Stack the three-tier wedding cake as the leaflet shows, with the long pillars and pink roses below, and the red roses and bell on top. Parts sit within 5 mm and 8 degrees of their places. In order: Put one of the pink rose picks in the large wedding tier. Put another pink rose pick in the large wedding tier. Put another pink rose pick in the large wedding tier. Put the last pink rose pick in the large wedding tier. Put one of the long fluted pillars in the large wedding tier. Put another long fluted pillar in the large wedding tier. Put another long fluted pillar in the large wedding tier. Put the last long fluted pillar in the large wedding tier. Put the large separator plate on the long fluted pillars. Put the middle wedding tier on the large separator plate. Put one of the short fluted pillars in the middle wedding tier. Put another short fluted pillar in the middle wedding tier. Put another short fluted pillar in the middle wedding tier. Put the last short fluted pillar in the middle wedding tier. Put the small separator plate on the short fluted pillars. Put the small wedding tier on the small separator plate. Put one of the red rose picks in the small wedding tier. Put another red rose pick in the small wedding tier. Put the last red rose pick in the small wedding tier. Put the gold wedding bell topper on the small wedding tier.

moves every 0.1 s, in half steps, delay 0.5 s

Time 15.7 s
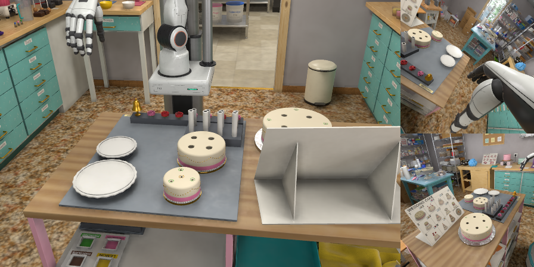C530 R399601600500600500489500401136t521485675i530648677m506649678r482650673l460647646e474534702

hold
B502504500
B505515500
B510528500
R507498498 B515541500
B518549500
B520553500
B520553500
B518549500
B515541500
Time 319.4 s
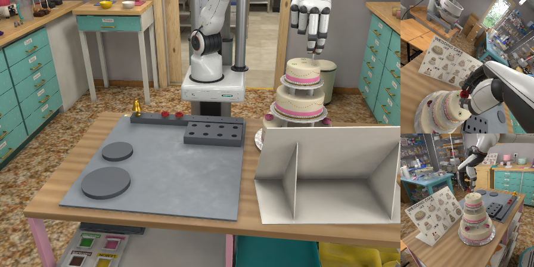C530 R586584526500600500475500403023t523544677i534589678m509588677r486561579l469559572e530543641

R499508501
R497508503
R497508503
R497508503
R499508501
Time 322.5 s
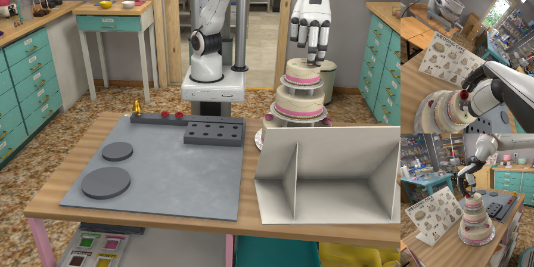C530 R587592524500600500475500403034t522539677i534594678m509594678r486556592l469556584e530544641

R447482525500506500500
R426504533500506500500t500498500
R415516539500508500500
R409524544500510500500
R407526545501510501500
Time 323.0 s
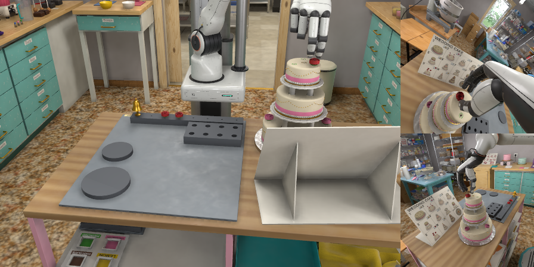C530 R586584525500600500475500403034t522539677i534594678m509594678r486557594l469556584e530544640

R407530542501510501500
R408536541501510501500
R414540541501508501500
R415544539501508501500
R417548538501510501500
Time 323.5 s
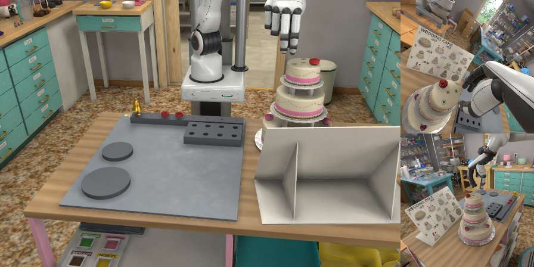C530 R566586533501600499468500405038t521537677i534596678m509596678r486557594l469556584e518536654

R417554538500510503500
R420556538500508503500
R421558536501508501500
R422558535501508501500
R422558535500508503500
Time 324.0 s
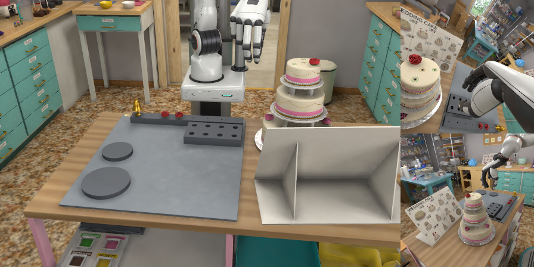C530 R542597544501600500461500408038t521536677i534596678m509596678r486557594l469556584e507533671

R421558536499508501500
R421558536499508501500
R424558536500510503500
R424558536500510503500
R422558535500508503500
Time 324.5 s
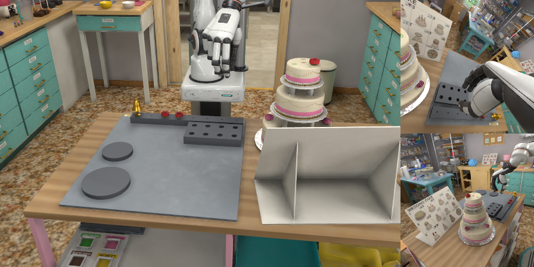C530 R520613554501600500454501411038t521536677i534596678m509596678r486557594l469556584e503533684

R422558535501508501500
R425556535499508501500
R429554533499508501500
R442542525500506503500
R460528517500506503500
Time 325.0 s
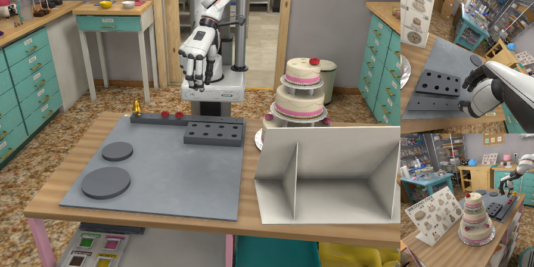C530 R499629563501600500447500415038t521536677i534596678m509596678r486557594l469556584e504535693

R476516511
hold
hold
hold
hold
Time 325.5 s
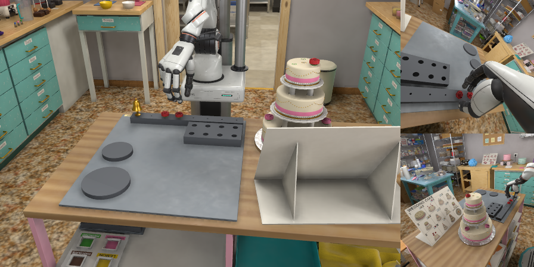C530 R480644572501600500442501419038t521536677i534596678m509596678r486557594l469556584e508535694

hold
hold
R500500497
R500502497
hold
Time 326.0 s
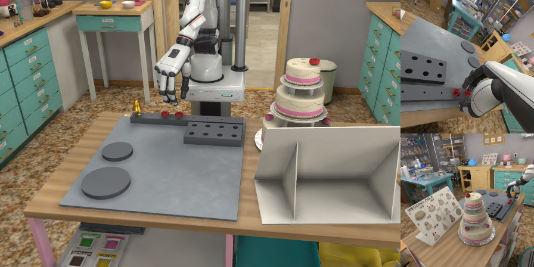C530 R477647573500600500440500420038t521536677i534596678m509596678r486557594l469556584e509535693

hold
hold
hold
hold
hold
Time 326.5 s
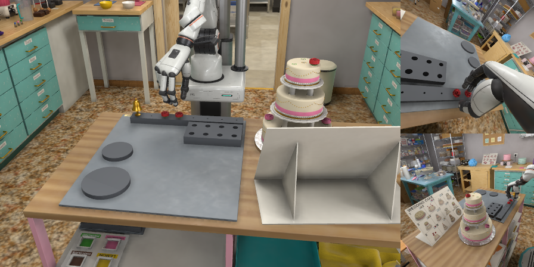C530 R477647573500600500440500420038t521536677i534596678m509596678r486557594l469556584e509535692

R501506493
R502516486
R502526480
R503534479
R501536487
R500532497
R500524503
R500518503
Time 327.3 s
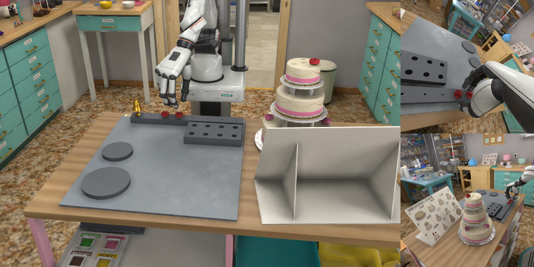C530 R478649571500600500440500420038t521536677i534596678m509596678r486557594l469556584e508534690

R500510500
hold
hold
Rt500503500i500497500m500497500
Rt500506500i500495500m500495500
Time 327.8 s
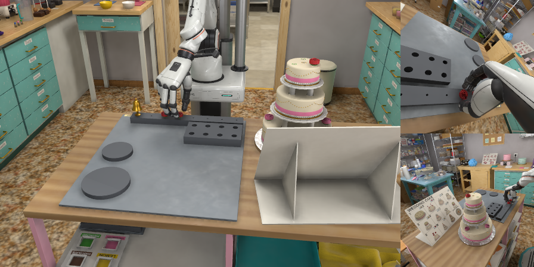C530 R478658568500600500440500420038t521536677i534596678m509596678r486557594l469556584e506533681

Ri500495500
Rt500505500i500494500m500495500
Rt500504500i500494500m500495500
Rt500504500i499499500m500495500
Rt500501500i499497500m500499500
Rt500505499i499496499m500499499r499501499
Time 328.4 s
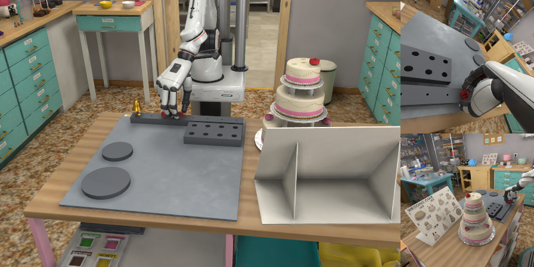C530 R478659568500600500440500420033t521539677i534594678m509594678r486557594l469556584e506533680

Rt500508497i499493498m500497498r500500496l501501496
Ri499494498
Rt501507498r500500496
Rr500500496l501501497
Rr500500496l501501497
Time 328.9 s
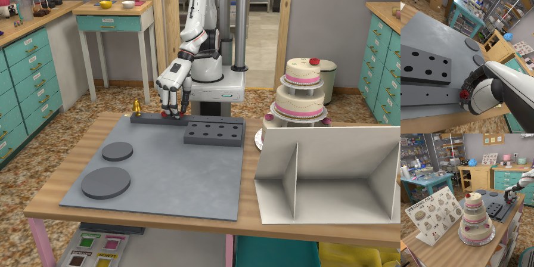C530 R478658568500600500440500420025t521543677i534590679m509589678r486557594l469556584e506533680

Rr500501496l501501497
Rt501508498r500501496l500501497
R500498503r499501496l500500497
R500492503r499501496l500501497
R499482501t501509498i499494498l500501497
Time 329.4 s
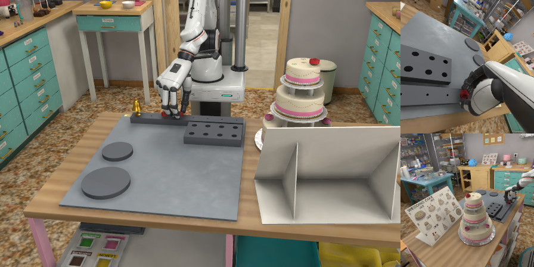C530 R478659568500600500440500420024t521544676i534589678m509589677r486557589l470557580e506533680

R499470501i499493498m499496499r500502498
R501458499r500502498
R513434495t502510498m500497499l500500499
R527416492r499502499
R548414487
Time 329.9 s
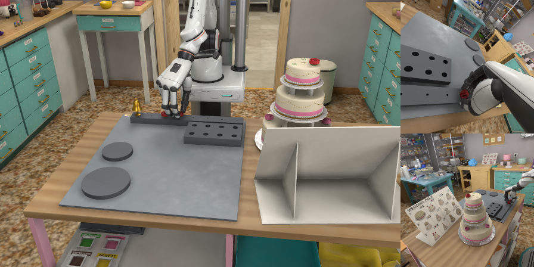C530 R478658568500600500440500420024t521544676i534590679m509588677r486558582l470558575e506533680

R566420481
R574424478
R576426480503500500500
R576430480
R578430477501500499500
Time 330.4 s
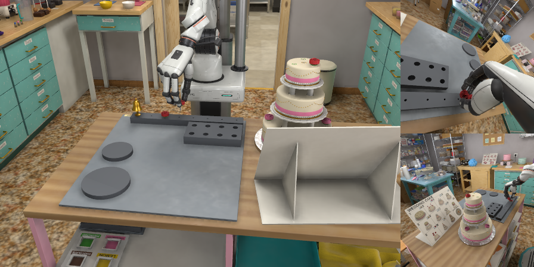C530 R481643567500600499440499420023t521544676i534589678m509587677r486560580l469559572e507534689

R581434477
R584436476501500499500
R584442476
R588444475
R591448475501502499500
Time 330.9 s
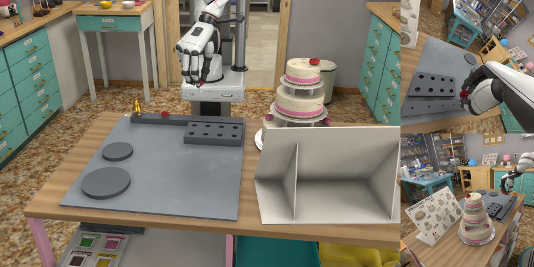C530 R500622562499600500439499420023t521544677i534589678m509588677r485561580l469559572e503535692

R592450473
R595454473
R595456473500500497500
R594456475
R594456475
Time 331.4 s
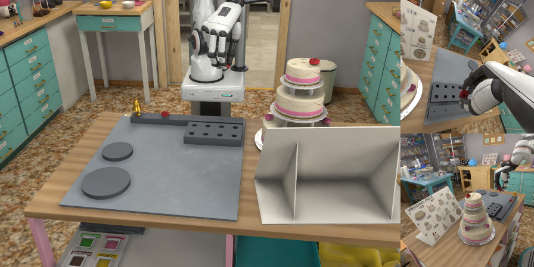C530 R523605556499600500439499421023t521544677i534589678m509588677r485561580l469559572e503533682

R594456475501500499500
R592458473
R592458473500500497500
R587462476
R569476481499502499500
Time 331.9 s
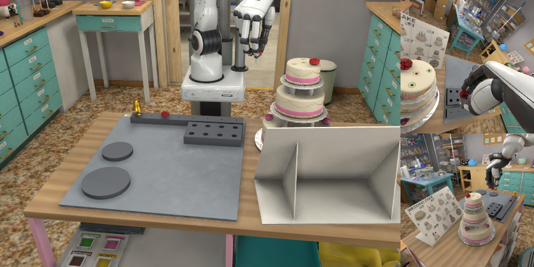C530 R549592549499600500438499422023t521544677i534589678m509588677r485561580l469559572e511534666

R548496487
R527514492
R511522497
R503516500
R499504501
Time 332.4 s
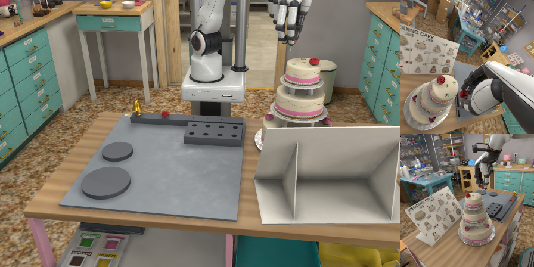C530 R575581542499600500437500422023t521544677i534589678m509588677r485561580l469559572e527540649

hold
hold
hold
hold
R497498503
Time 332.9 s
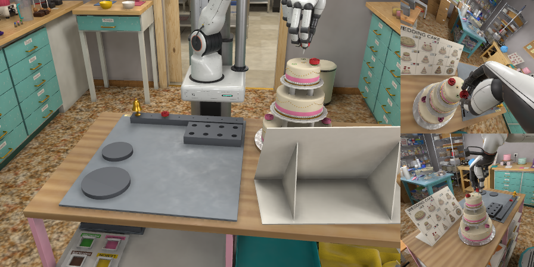C530 R582584540499600500436500423023t521544677i534589678m509588677r485561580l469559572e533543644

R496498504
hold
hold
hold
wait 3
R497498500
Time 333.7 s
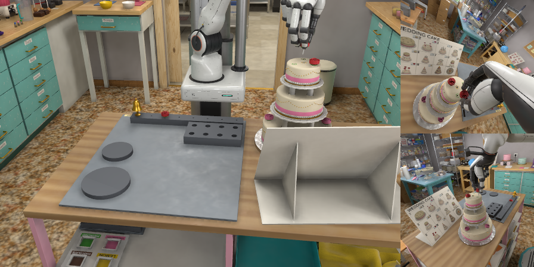C530 R582584540500600500436500423023t521544677i534589678m509588677r485561580l469559572e532543645

R497502497
R498504496
R500506494
R498506496
R497506497
R496506499
R497508500
R497508503
R497508503
